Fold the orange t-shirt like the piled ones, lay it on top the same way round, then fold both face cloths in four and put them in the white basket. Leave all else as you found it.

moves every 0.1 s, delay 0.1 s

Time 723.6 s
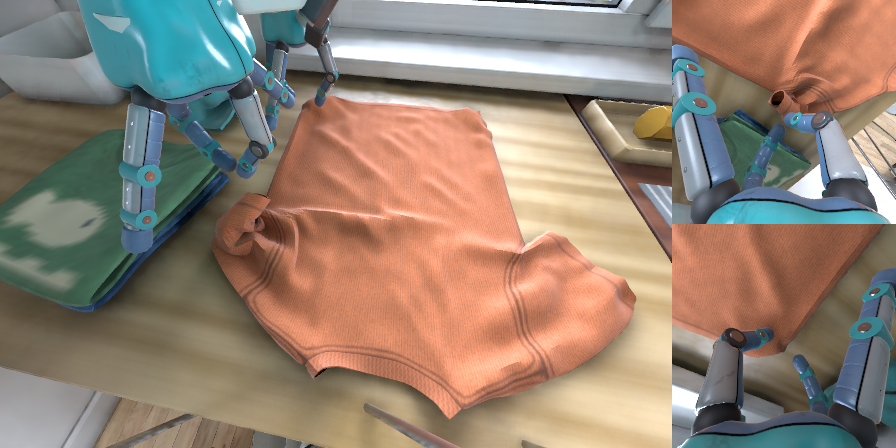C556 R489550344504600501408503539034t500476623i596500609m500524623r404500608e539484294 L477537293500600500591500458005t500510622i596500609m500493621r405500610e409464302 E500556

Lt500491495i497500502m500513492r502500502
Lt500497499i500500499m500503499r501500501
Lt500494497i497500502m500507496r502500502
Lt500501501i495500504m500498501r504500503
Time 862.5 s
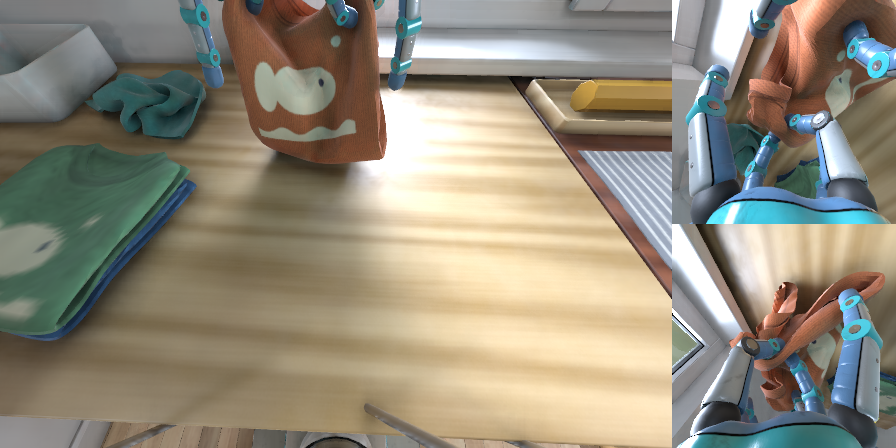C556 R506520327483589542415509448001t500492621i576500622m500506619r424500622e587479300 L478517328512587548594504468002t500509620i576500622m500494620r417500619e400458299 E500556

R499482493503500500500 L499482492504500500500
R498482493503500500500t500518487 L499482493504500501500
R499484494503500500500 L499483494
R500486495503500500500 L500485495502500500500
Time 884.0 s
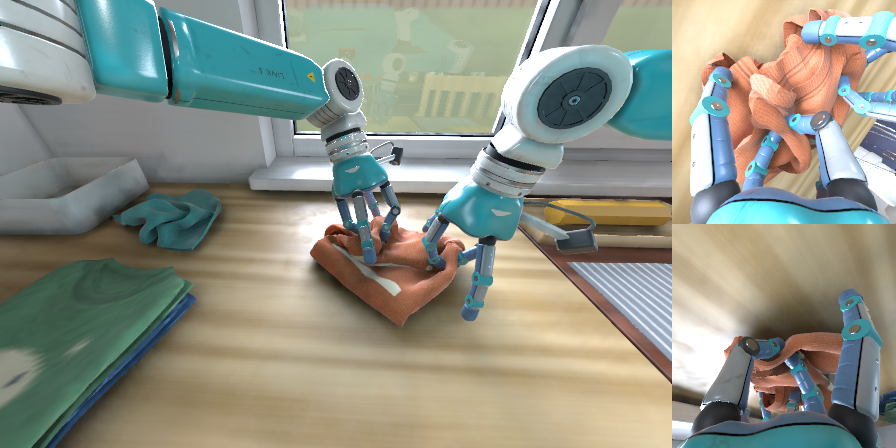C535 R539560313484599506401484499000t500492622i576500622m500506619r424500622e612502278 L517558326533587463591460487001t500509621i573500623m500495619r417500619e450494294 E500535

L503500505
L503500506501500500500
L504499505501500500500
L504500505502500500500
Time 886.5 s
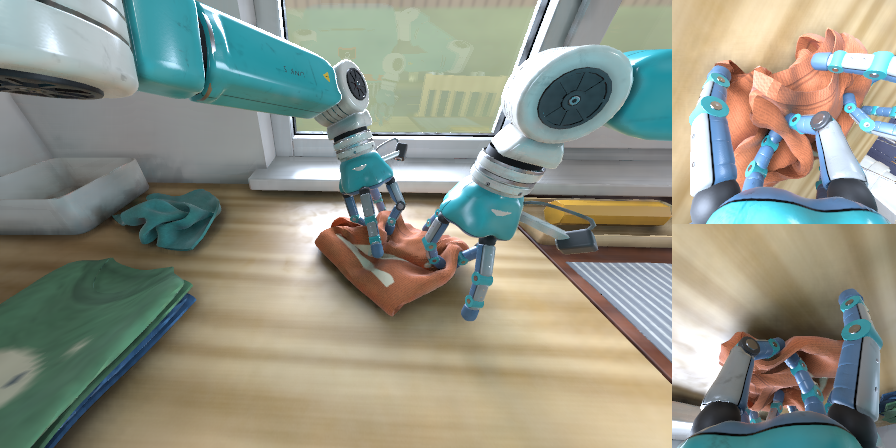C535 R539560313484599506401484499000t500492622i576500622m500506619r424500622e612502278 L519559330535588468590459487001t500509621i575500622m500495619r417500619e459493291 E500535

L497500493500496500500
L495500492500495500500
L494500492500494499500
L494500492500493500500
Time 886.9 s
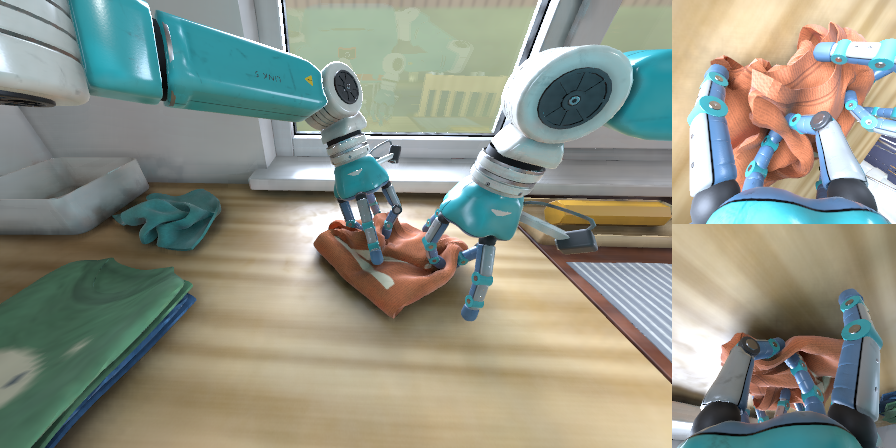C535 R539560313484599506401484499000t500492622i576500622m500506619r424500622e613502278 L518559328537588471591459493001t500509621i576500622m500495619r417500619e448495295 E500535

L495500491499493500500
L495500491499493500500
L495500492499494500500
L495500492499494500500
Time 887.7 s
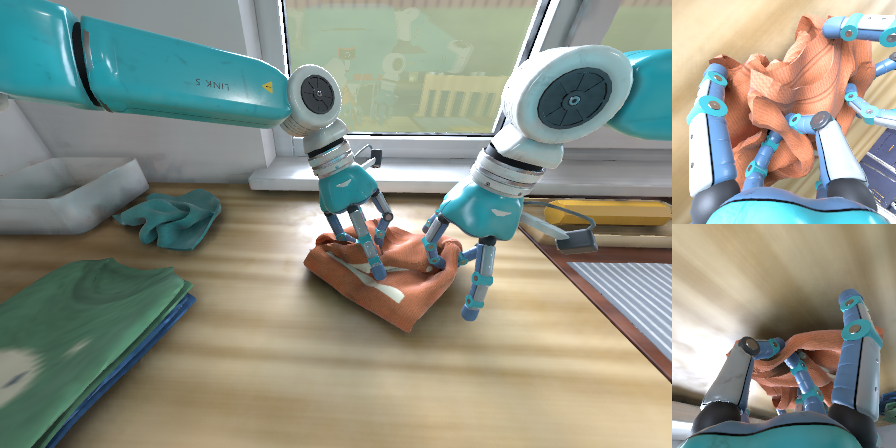C535 R539560313484599506401484499000t500492622i576500622m500506619r424500622e612502278 L514559322543588479590458511001t500509621i577500621m500495619r417500619e431496296 E500535

L497500491499494501500
L497500491500493500500
L496500491500493500500
L497500491499494500500
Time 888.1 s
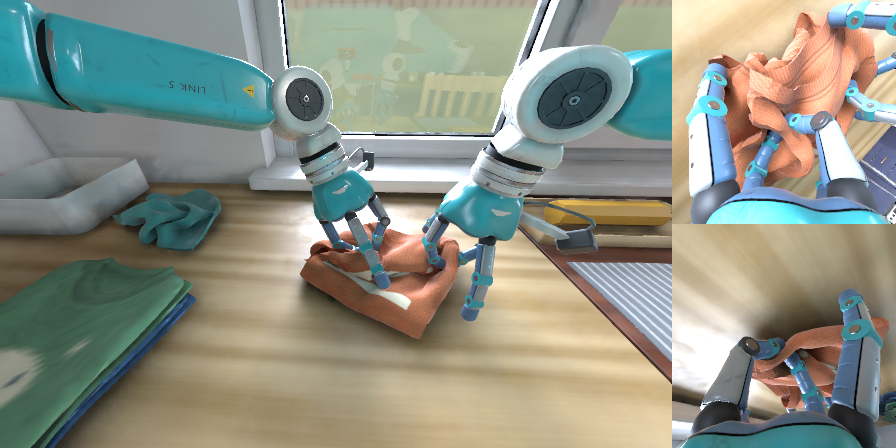C535 R539560313484599506401484499000t500492622i576500622m500506619r424500622e612502278 L512559319544588484589459519001t500509621i577500621m500495619r417500619e426495297 E500535

L498500491499494500500
L498500491499493500500
L498500491499493500500
L498500492499495500500
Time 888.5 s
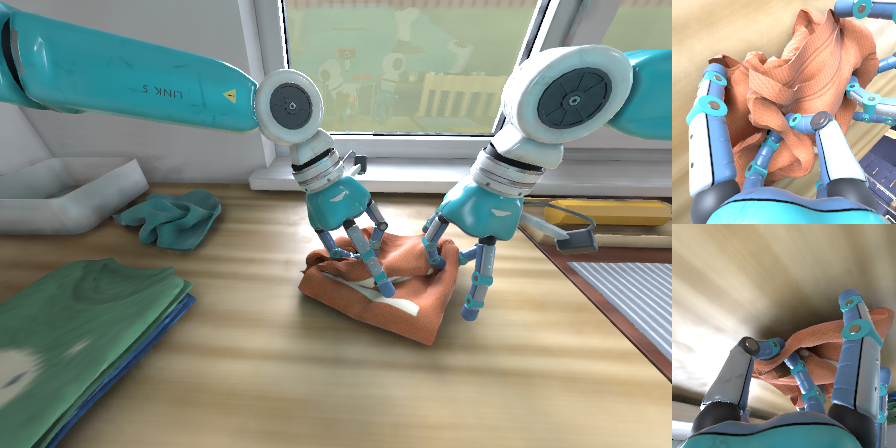C535 R539560313484599506401484499000t500492622i576500622m500506619r424500622e612502278 L511559316546588488587458528001t500509621i577500621m500495619r417500619e422495296 E500535

L499501493499496501500
L499500495499496501500
L499500496499497500500
hold
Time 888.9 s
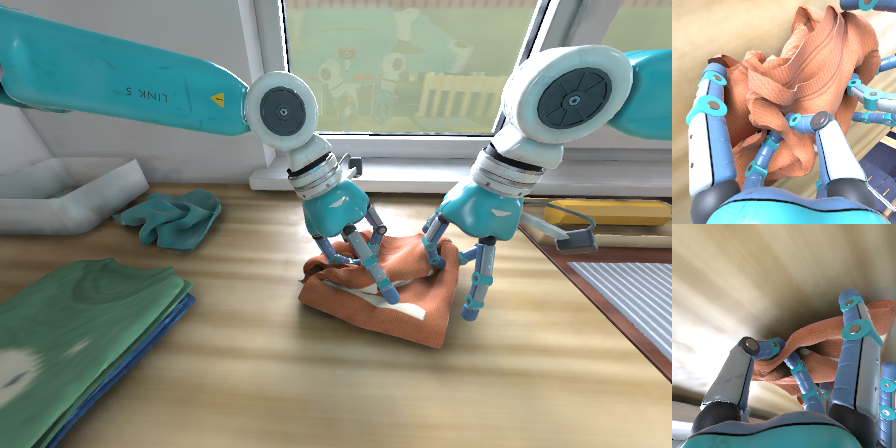C535 R539560313484599506401484499000t500492622i576500622m500506619r424500622e612502278 L511559313546588491585459533001t500509621i578500621m500495619r417500619e420494296 E500535

hold
hold
hold
hold
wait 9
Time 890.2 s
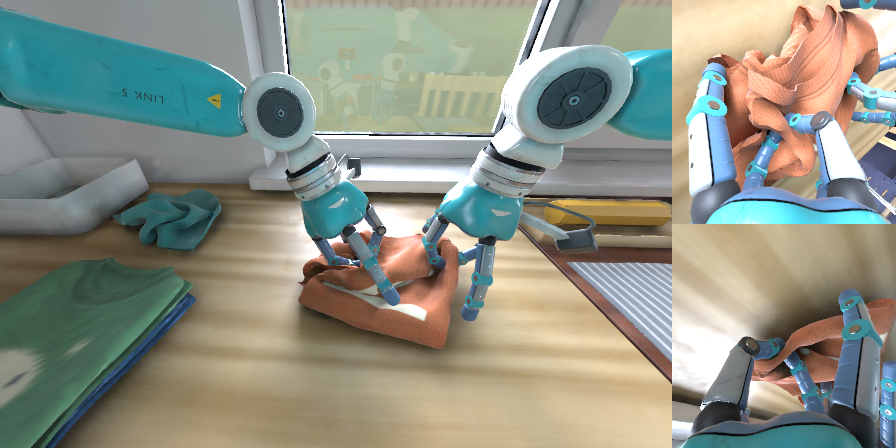C535 R539560313484599506401484499000t500492622i576500622m500506619r424500622e612502278 L511559313547588491585459534001t500509621i578500621m500495619r417500619e419494296 E500535

hold
hold
hold
hold
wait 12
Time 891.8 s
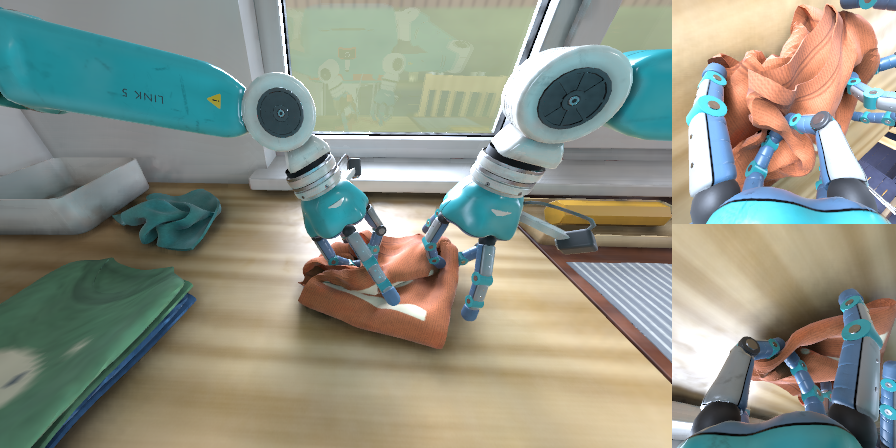C535 R539560313484599506401484499000t500492622i576500622m500506619r424500622e612502278 L511559313547588491585459534001t500509621i578500621m500495619r417500619e419494296 E500535

hold
hold
hold
hold
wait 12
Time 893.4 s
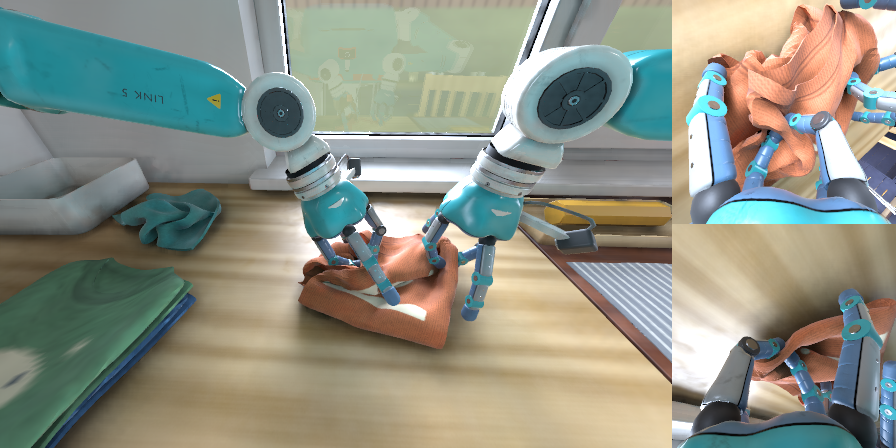C535 R539560313484599506401484499000t500492622i576500622m500506619r424500622e612502278 L511559313547588491585459534001t500509621i578500621m500495619r417500619e419494296 E500535

hold
hold
hold
hold
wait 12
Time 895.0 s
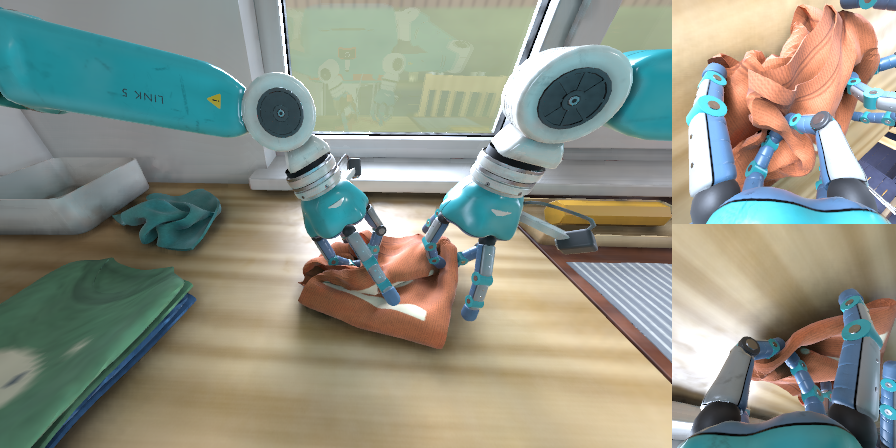C535 R539560313484599506401484499000t500492622i576500622m500506619r424500622e612502278 L511559313547588491585459534001t500509621i578500621m500495619r417500619e419494296 E500535

hold
hold
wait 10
L500500500499501501500
R499499500500499500500 L499499500497502501500
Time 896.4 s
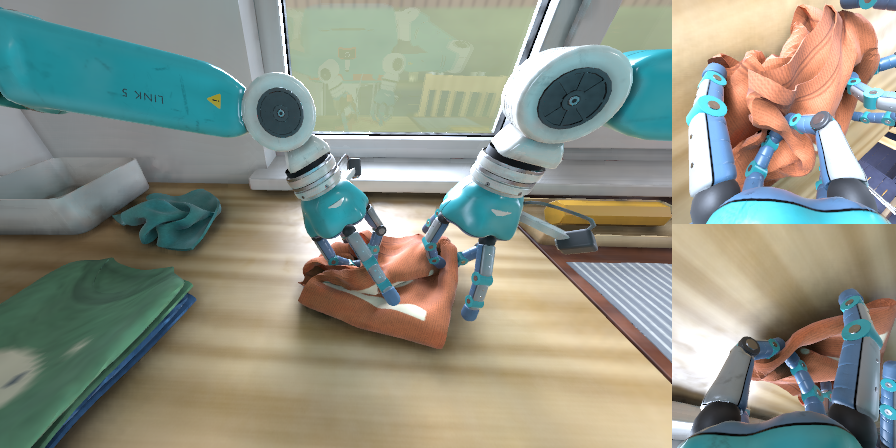C535 R539560313484599506401484499000t500492622i576500622m500506619r424500622e612502278 L511559313547588491585459534001t500509621i578500621m500495619r417500619e419494296 E500535

R499499500500498500500 L498498501496503501500
R498499501500498500500 L498498501495503501500
R498499501500498500500 L498497502494504501500
R498499501500497500500 L497497502493505501500
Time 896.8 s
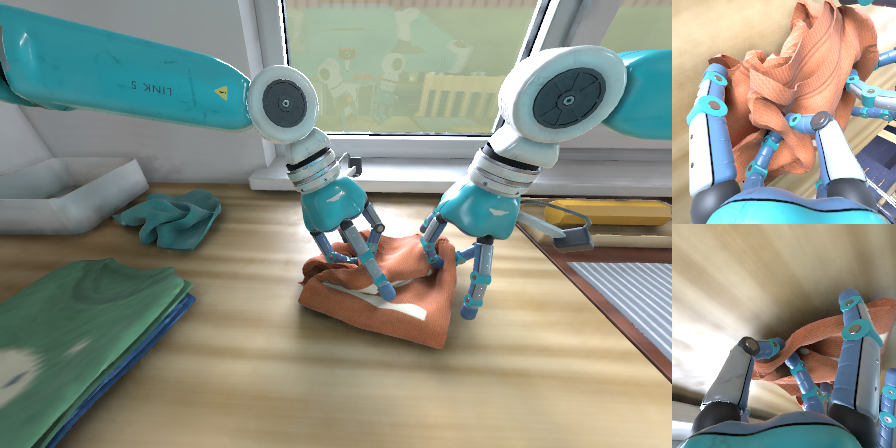C535 R538560313484599506401484496000t500492622i576500622m500506619r424500622e612502278 L510558314545588484587462532001t500509621i577500621m500495619r417500619e420494296 E500535

R498499501500497500500 L497497502493506501500
R498499501499497500500 L497497502492506501500
R498499501499497500500 L497497502492506502500
R498499502500497500500 L497497502492506502500
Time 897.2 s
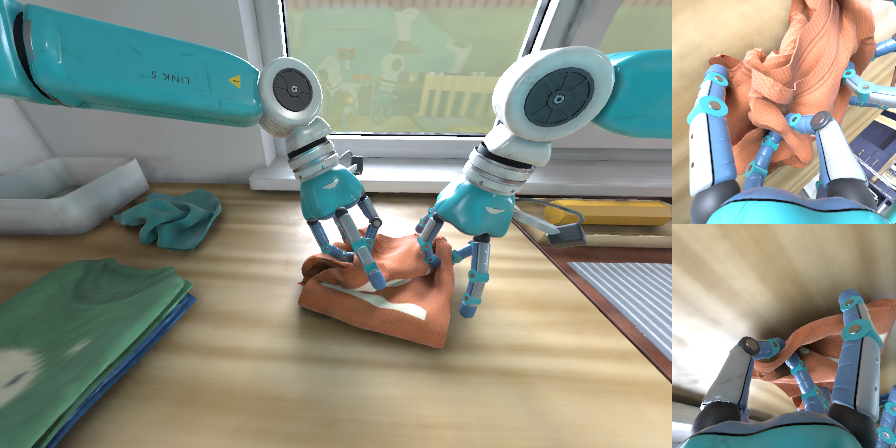C535 R538560314484599504402484492000t500492622i576500622m500506619r424500622e611502279 L508557314541587473590466528001t500509621i576500622m500495619r417500619e423495297 E500535

R498499502500497501500 L497497502492506501500
R497499501500497501500 L498497501492506501500
R497499501500497500500 L497497501492506501500
R498499501500497500500 L497497501492506501500
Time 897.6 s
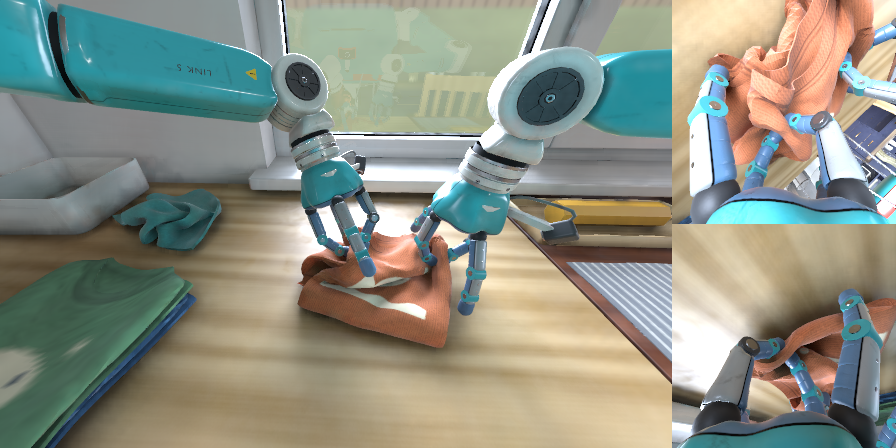C535 R536560314483598503402483487000t500492622i576500622m500506619r424500622e610502280 L507555315537585461593470523001t500509621i576500622m500495619r417500619e428495297 E500535

R498499501500497500500 L498497502493505501500
R499499502500497500500 L499498502493505502500
R500499503 L500499503495503501500
R501499505 L501500504
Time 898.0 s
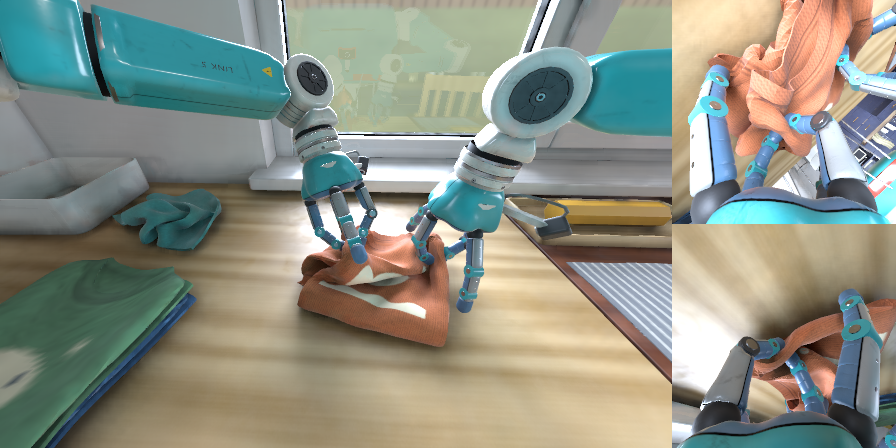C535 R536560315483599502403484483000t500492622i576500622m500506619r424500622e609502281 L506554316532581452595474519001t500509621i575500622m500495619r417500619e434494297 E500535

R502499508 L503501507
R503499510 L504500509
R504499510 L504500510
R504498510 L504500509
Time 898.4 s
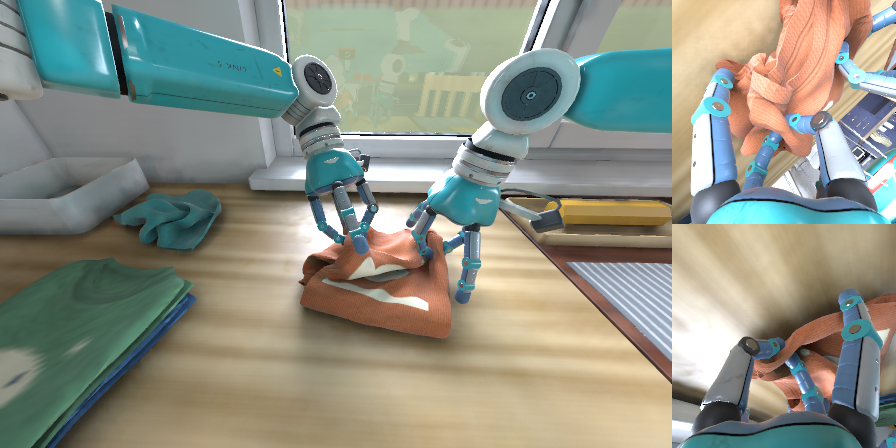C535 R537561319483598502403483483000t500492622i576500622m500506619r424500622e608501281 L507554320532581451595474519001t500509621i571500624m500495619r417500619e438494297 E500535

R503498510 L503500508
R503499510 L503500508500500499500
R503499509 L503501508501500499500
R503499509 L503501507502500499500
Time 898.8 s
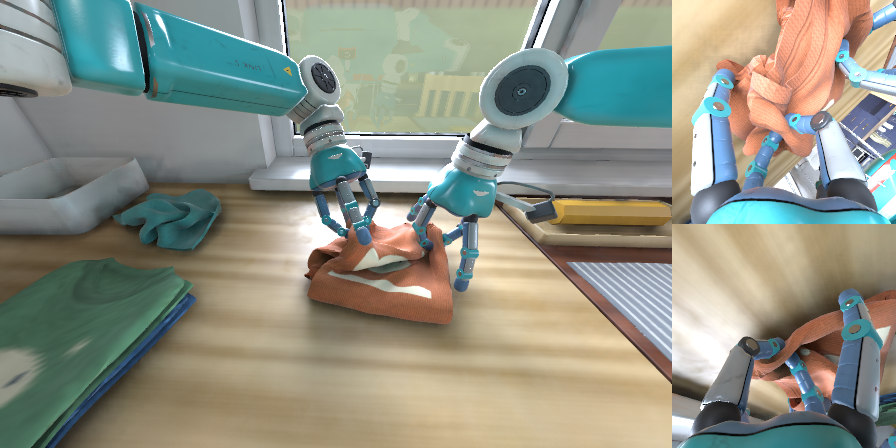C535 R538560323483599502403483483000t500492622i576500622m500506619r424500622e608501282 L508554323533581451594473519001t500509621i571500624m500495619r417500619e445493296 E500535

R503499509 L503501507
R503499509 L503501507501500499500
R502499508 L503501505501499499500
R502499506 L502501504501499499500
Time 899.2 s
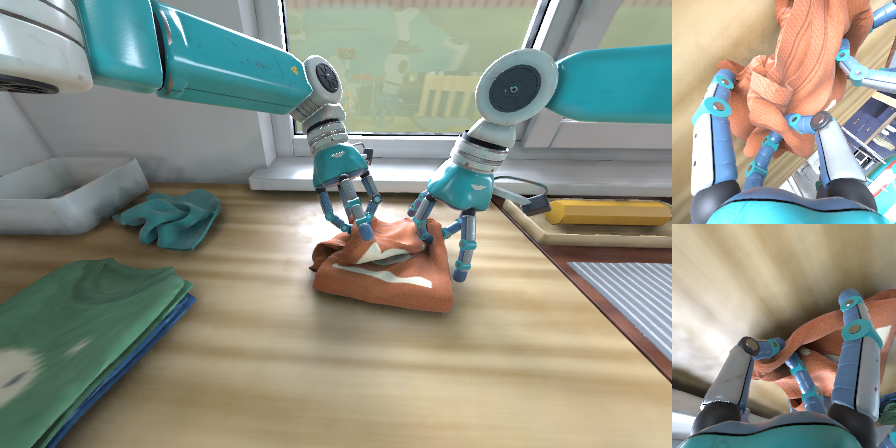C535 R540561327483598502403483483000t500492622i576500622m500506619r424500622e607500283 L510554327534582454594472519001t500509621i570500624m500495619r417500619e449493295 E500535

R501498505 L501501504501500499500
R502498504 L501501502
L501500500
R500499500
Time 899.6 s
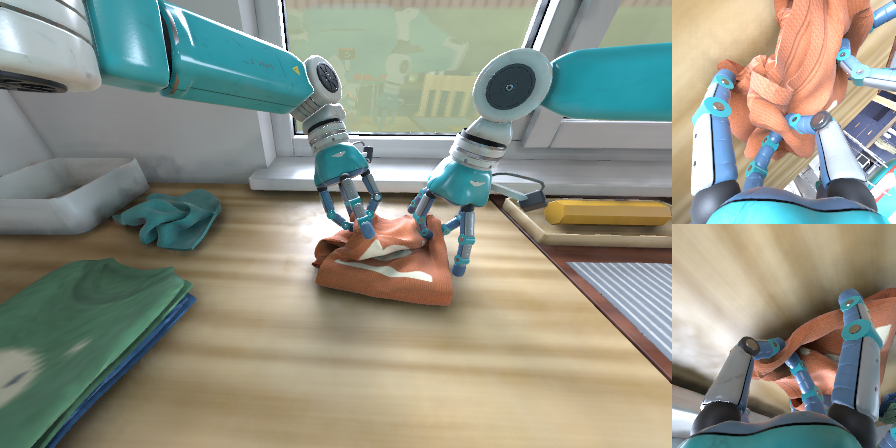C535 R540560329483598502403483483000t500492622i576500622m500506619r424500622e606500283 L510555328535583456594471519001t500509621i570500624m500495619r417500619e451493294 E500535

L500500499
hold
hold
hold
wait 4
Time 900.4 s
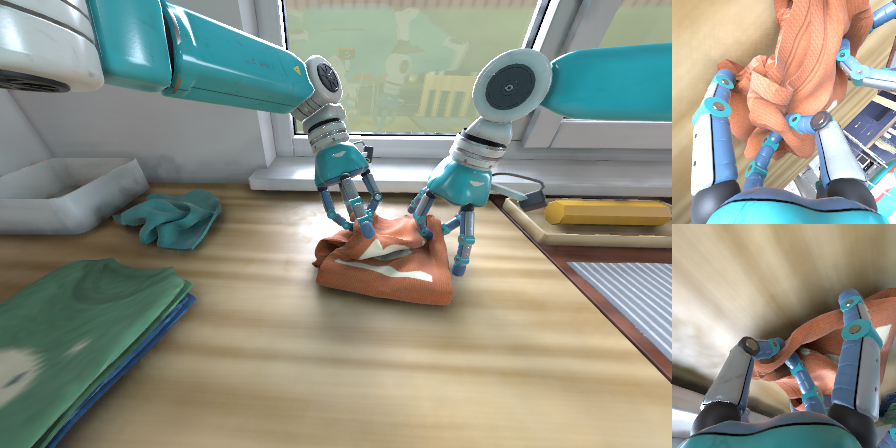C535 R540560329483598502403483483000t500492622i576500622m500506618r424500622e606500283 L510555329535583456594471519001t500509621i570500624m500495619r417500619e452492294 E500535

hold
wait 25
L499499498500502500500
L497498497501504501500
L495497497503506501500
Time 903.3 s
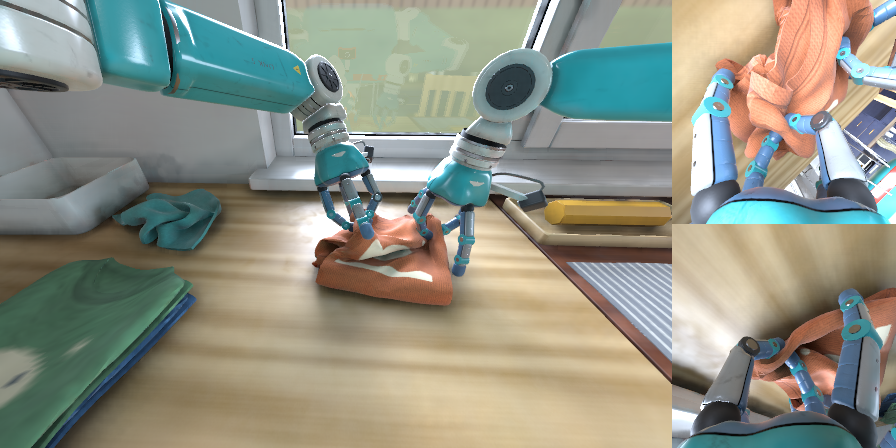C535 R540560329483598502403483483000t500492622i576500622m500506618r424500622e606500283 L510555328534583456594471517001t500509621i572500624m500495619r417500619e452492294 E500535

L494495497504507501500
L495495498505509502500
L497496499506511502500
L499498499507511502500
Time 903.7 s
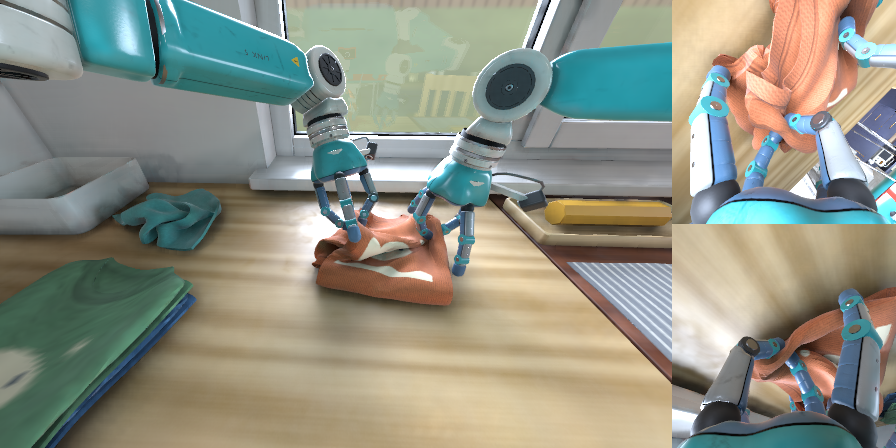C535 R540560329483598502403483483000t500492622i576500622m500506618r424500622e606500283 L507554328526587458596472504001t500509621i575500622m500495619r417500619e448491296 E500535

L500499499507511501500
L500499500508511501500
L501499501508510501500
L501499502508510500500
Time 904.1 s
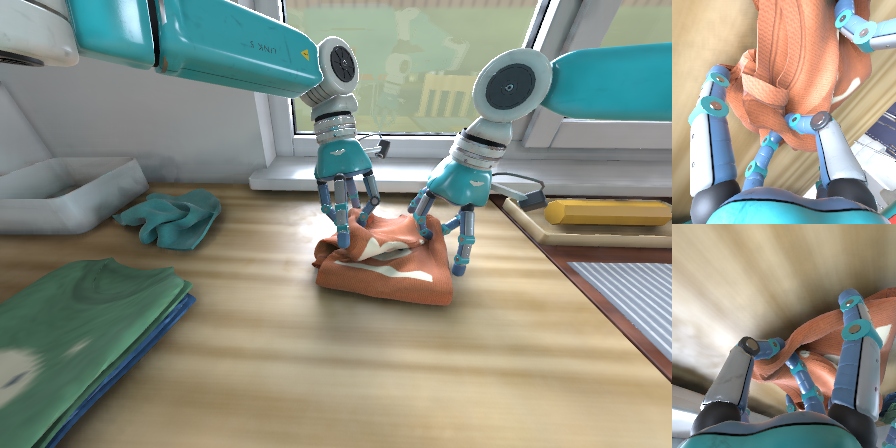C535 R540560329483598502403483483000t500492622i576500622m500506618r424500622e606500283 L507554328518592464596475485001t500509621i575500622m500495619r417500619e448489296 E500535

L501501502508511500500
L502502503508511501500
L503502504508510501500
L503503505508510501500
